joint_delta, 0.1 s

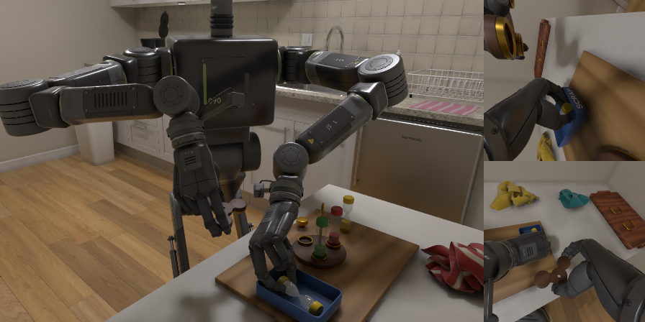R joints 83 48 -80 116 -119 77 -89, 473 -126 143, -12 35 -93, 95 -23 -21, 60, tips 16 9 125, 24 85 125, 7 84 126, -10 43 56, -22 42 51. L joints 94 14 -118 91 33 -39 37, 554 -34 35, 51 20 -84, -38 93 0, 17, tips 14 -30 125, 23 -62 125, 6 -61 125, -10 -43 56, -22 -42 51. Torso joints 278. Base. Camera 1035 -265 463, -89 28 -35, 30 95 0

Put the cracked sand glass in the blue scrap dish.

R500500500500501500500485t500518499i499491499m500490499r500500500l500500500 L501500499499503502499485t501493498i500504499m500504499r500500500l501501501 B500500500
